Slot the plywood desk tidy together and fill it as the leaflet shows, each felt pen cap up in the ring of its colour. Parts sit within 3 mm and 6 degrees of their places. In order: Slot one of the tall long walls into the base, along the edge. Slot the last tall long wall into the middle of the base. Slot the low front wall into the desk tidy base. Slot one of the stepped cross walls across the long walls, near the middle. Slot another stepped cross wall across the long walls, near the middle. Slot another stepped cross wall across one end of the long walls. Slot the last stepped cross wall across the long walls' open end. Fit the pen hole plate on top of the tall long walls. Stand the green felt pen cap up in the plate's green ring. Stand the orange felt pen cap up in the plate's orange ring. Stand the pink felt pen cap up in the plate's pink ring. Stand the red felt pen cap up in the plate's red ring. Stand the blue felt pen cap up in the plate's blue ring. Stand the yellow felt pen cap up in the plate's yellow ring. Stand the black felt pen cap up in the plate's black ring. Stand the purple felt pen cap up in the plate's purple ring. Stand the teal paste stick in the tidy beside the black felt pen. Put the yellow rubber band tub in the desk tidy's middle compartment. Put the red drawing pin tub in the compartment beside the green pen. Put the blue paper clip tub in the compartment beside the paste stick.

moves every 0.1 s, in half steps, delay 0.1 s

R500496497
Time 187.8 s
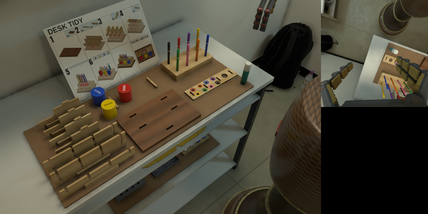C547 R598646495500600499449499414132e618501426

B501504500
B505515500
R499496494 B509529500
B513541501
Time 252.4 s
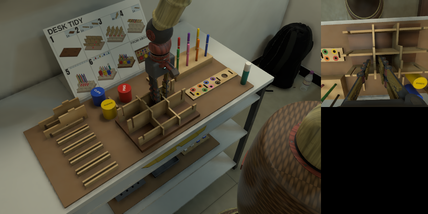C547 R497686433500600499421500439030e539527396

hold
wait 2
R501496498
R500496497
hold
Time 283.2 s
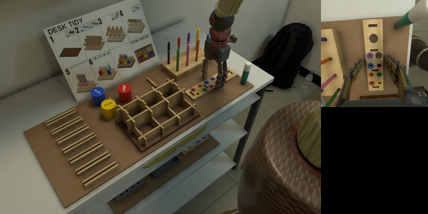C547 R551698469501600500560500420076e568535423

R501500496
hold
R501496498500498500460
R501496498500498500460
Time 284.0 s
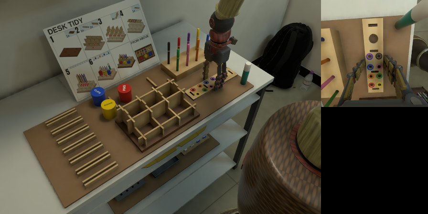C547 R551699468500600500560500420060e568536423

R501496496500500500460
R501496498500500500490
R501496498500500500490
R501496498500500500490
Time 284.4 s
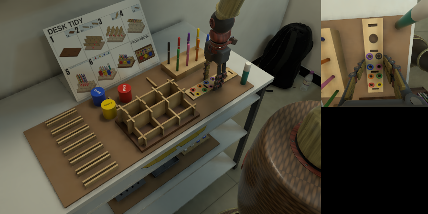C547 R551699468500600500560500420057e568536423

hold
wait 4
R500482497
R498462496
R492432491
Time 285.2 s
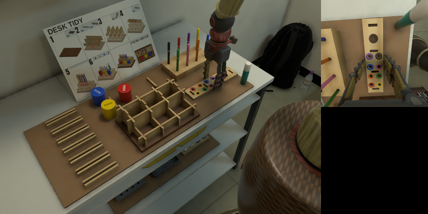C547 R551697468500600500560500420057e569536423

R484410485
R474396481
R466398478498500499500
R451418468497500497500
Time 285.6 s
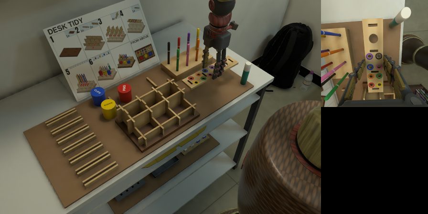C547 R547678465500600501560501420057e569523414

R437444457
R422470450496498499500
R412486441496498499500
R407494437
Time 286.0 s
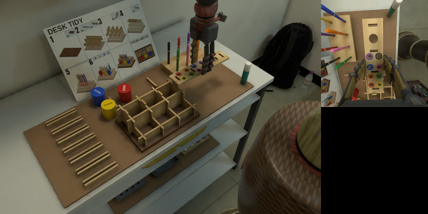C547 R532668456502600499561498421057e564515404

R408496435497498500500
R410494437497498500500
R410494437496498499500
R408494438
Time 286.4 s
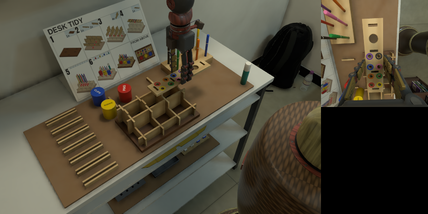C547 R513668443504600498561496421057e554515397

R408496438497500500500
R419496444497500500500
R433496453
R453496466
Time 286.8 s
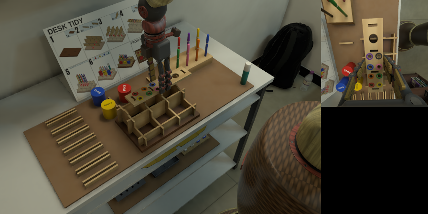C547 R494667431505600496562494421057e543517391

R472496480497500500500
R488496493
R498496499499500502500
hold
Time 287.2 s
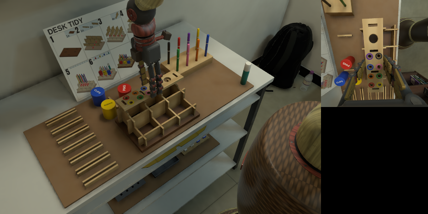C547 R489667427505600495562493422057e539518389

R503496500
hold
hold
hold
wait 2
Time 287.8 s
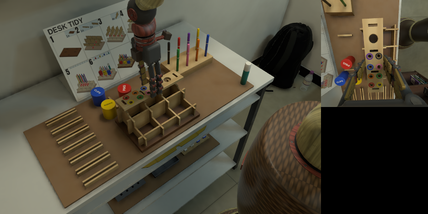C547 R489667427505600495562493422057e540518389

hold
R501516498
R501534498500498500500
R501536498
R500522500
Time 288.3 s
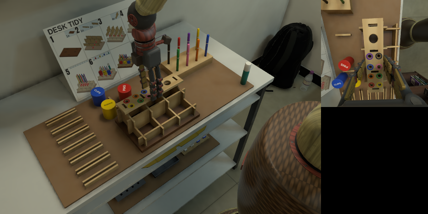C547 R489672427505600495562493422057e538521390

R501514498
R504510498
R506504499
R509502502
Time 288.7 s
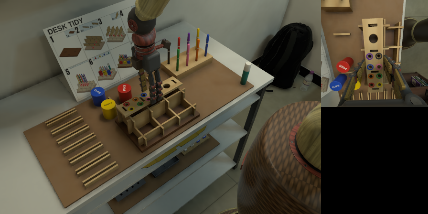C547 R488675427505600495562493422057e536523391

R510502503
R510502503
hold
R507500504
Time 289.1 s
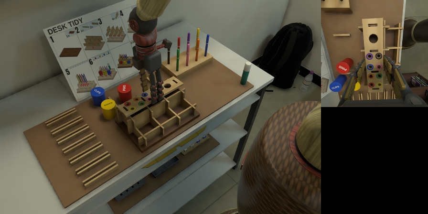C547 R489676428505600495562493422057e537523392

R507500498
R508500494
R509500489
R509502489
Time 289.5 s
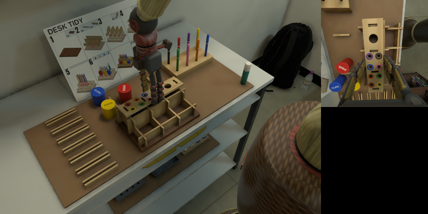C547 R490676427505600495562493422057e537523392

R503502497503500503500
R500502500505500504500
R500504500506500505500
R500504500508500506500
